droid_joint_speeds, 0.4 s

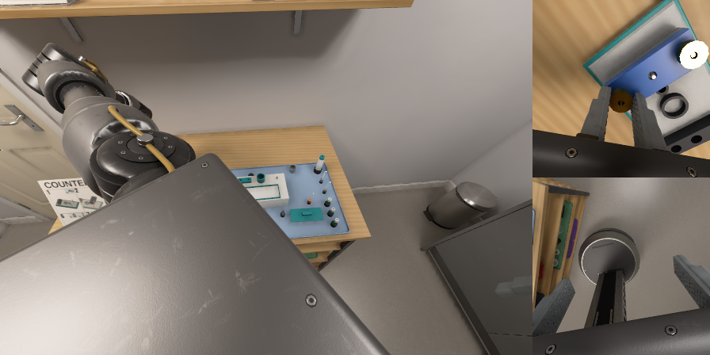R joints 125 33 -105 130 -74 25 -173, 408 -206 393, 0 0 -100, 0 -100 0, 110. L joints 71 100 -134 71 -29 20 170, 88 791 66, 0 0 -100, -99 -15 0, 24. Torso joints 897. Base. Head 52 54. Camera 96 58 733, 37 46 -81, 78 -62 0

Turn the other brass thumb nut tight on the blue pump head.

[0.00, 0.00, 0.00, 0.00, 0.00, 0.00, 0.00, 0.00, -0.37, -0.04, 0.19, 0.03, 0.18, 0.04, -1.36, 0.87, 0.000, 0.000, 0.000, 0.000, 0.00, 0.00]
